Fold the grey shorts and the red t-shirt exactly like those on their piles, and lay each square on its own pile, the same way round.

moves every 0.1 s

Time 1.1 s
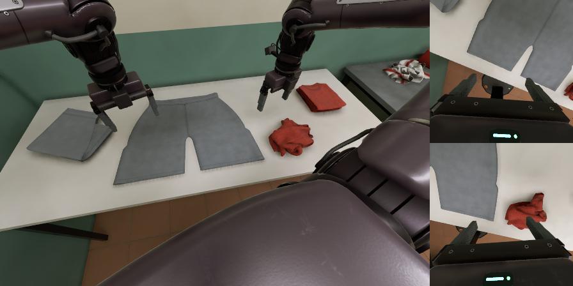C555 R556601365500600500586500551110e597509306 L446586330500600500586500551110e419507260 E469555

R500499498 L500499498
E510499
E534495
E568490
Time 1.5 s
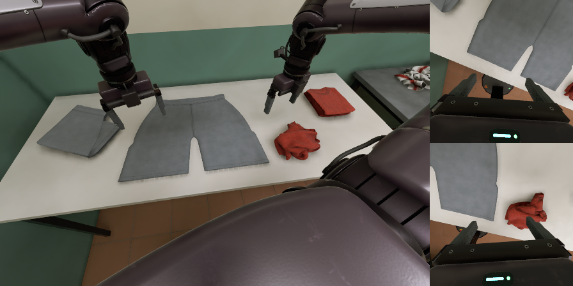C555 R567601360500600500590500544110e602509298 L454586334500600500590500544110e422507267 E474554

E599486
E619483
E623483
E609485
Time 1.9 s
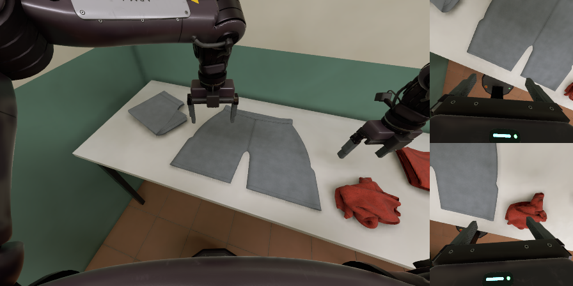C550 R620602313500600500600500496110e622510241 L509587344500600500600500496110e448508300 E502550

E579489
hold
hold
hold
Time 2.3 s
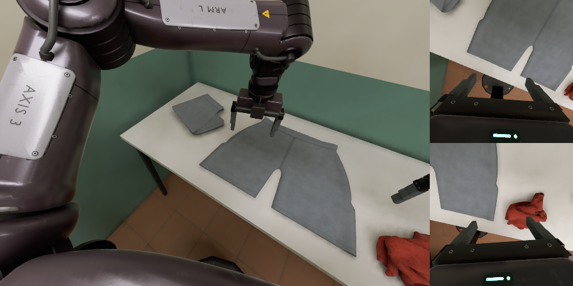C549 R635603287500600500597500475110e622511216 L532588340500600500597500475110e464509309 E514549

hold
hold
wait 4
R499499497
R499500496501500501500
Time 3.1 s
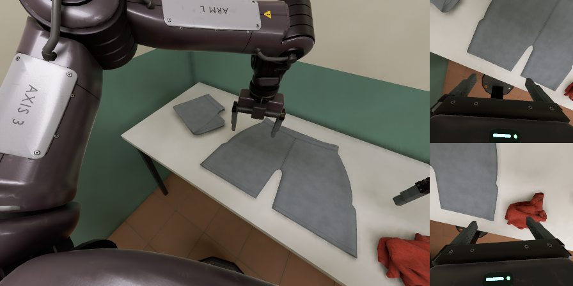C549 R635603286500600500597500475110e622511215 L532588340500600500597500475110e464509309 E514549

R499501495502500502500
R499502494502499502500
R498503492502499502500
R496503492502499503500
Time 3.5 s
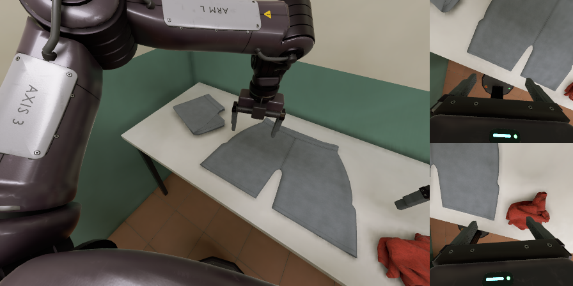C549 R635604283496600503597505476110e623514211 L532588340500600500597500475110e464509309 E514549

R495504493503499504500
R494506493503499504500
R492507493503498504500
R489508494504497505500
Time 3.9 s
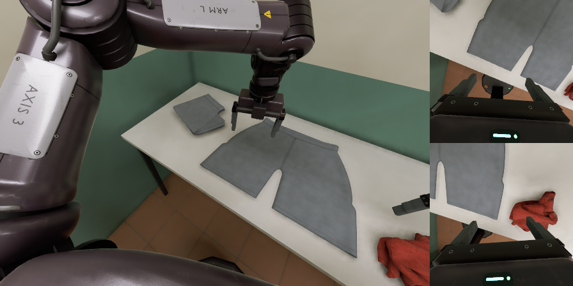C549 R632608281489599508597512479110e624518205 L532588340500600500597500475110e464509309 E514549

R486509496505496506500e505518489
R483510498505495507500e506522491
R479511500505493507500e506523493
R475511503506492507500e506525494
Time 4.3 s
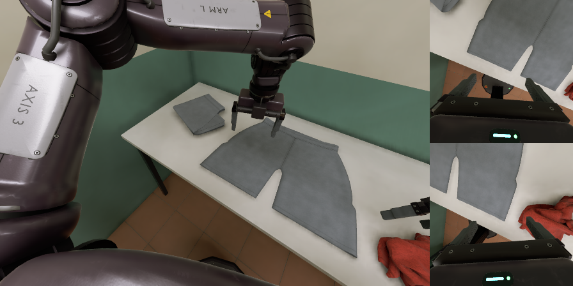C549 R625612281478596514596524489110e626526200 L532588340500600500597500475110e464509309 E514549

R471510506506491507500e507527497
R467510508506490507500e507528501
R464509510507488507500e507530502
R460506513508487507500e506530506
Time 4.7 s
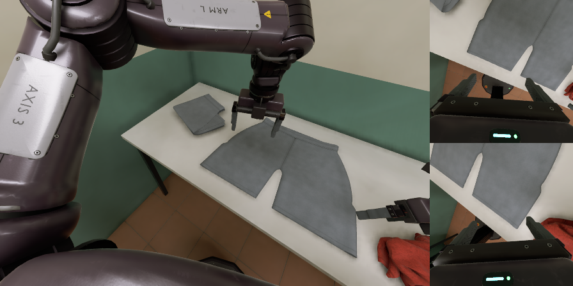C549 R612617285466592518594533505110e628538199 L532588340500600500597500475110e464509309 E514549

R457503515508485507500e507528511
R454502515508484506500e506526516
R453499515509482505500
R452496514509481504500
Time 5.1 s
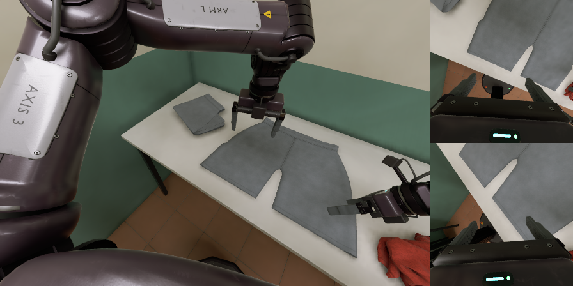C549 R591618293452586519584539536110e631548204 L532588340500600500597500475110e464509309 E514549

R452494513509480503500e504521525
R452493511509479502500e503513528
R453491508509479500500e503505530
R455491505509479499500e502502531 L498500499
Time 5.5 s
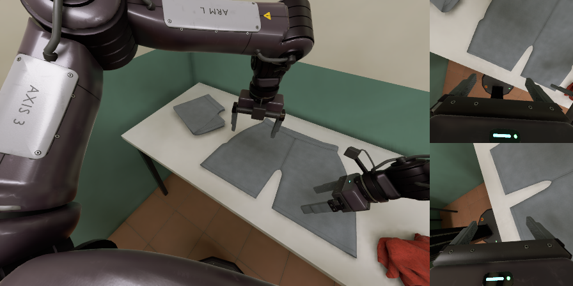C549 R570615297445583514567534566110e632554215 L532588340500600500597500475110e464509309 E514549

R459491502509478498500e501499532
R463492499508478496500e499495533
R467492497508478495500e498490532
R472494495507479494500e497487531
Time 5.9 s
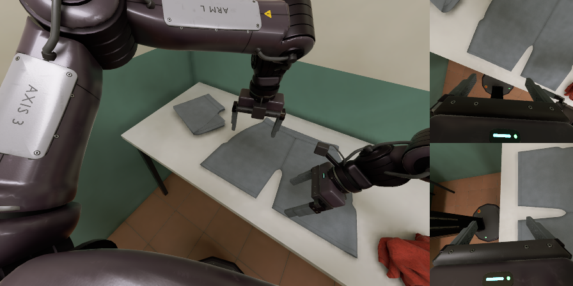C549 R555611297447585506543521588110e632551229 L532588340500600500597500475110e464509309 E514549

R477495493507480493500e496484527
R482497492507480492500e495481525
R488498491506481491500e493478523
R492499491505483490500e491475522
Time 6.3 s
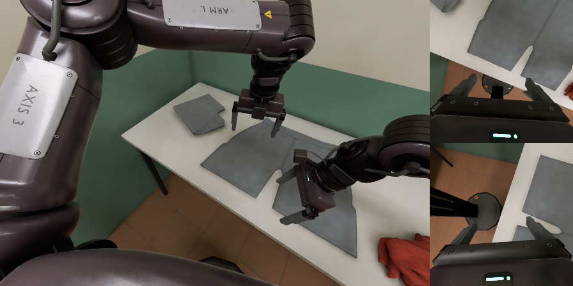C549 R549611294458591500517508598110e629543239 L532588340500600500597500475110e464509309 E514549

R497500492505484489500e491475519
R501500492504485489500e491476516
R504500493503487490500e491475512
R507500493503488490500e490475509
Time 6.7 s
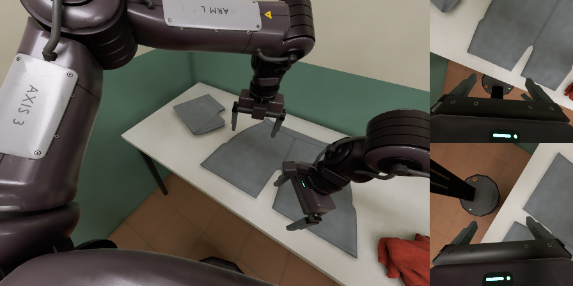C549 R550611291473596498496501600110e626532246 L532588340500600500597500475110e464509309 E514549

R509500494503489490500e489476508
R510500495503491490500e490477506
R511499496502492491500e490479505
R512498496502493491500e490481503
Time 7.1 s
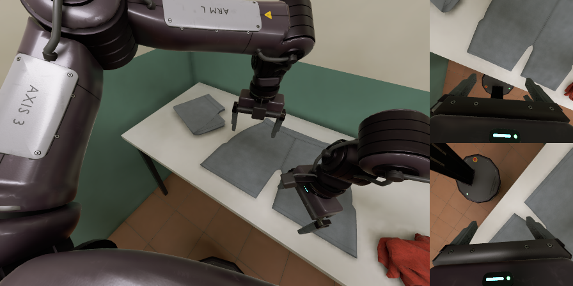C549 R554611289486599498483499599110e621522248 L532588340500600500597500475110e464509309 E514549

R511498497501494492500e491483502
R510498497501496493500e492486502
R508498498501497494500e493488502
R507499498501497496500e494490501
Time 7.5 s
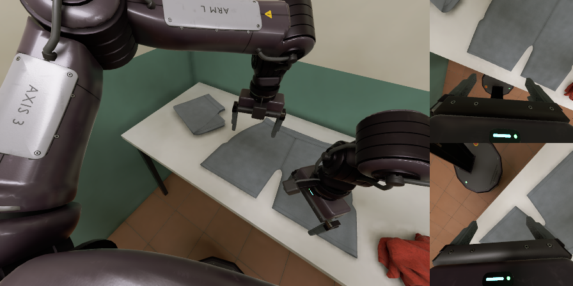C549 R560611288497600500475500597110e618515248 L532588340500600500597500475110e464509309 E514549

R505499499501498497500e495493501
R503498499500498498500
R501499499500499499500
R499499499500500499500
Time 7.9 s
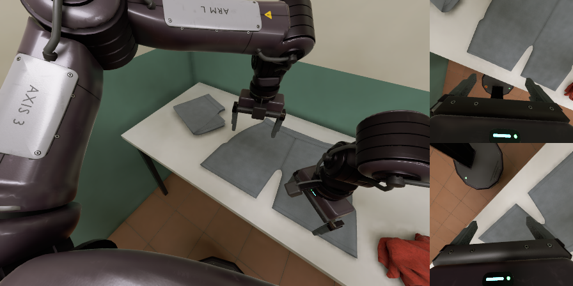C549 R561611288500600500473500596110e617513247 L532588340500600500597500475110e464509309 E514549

hold
hold
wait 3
R498499499
R498499498
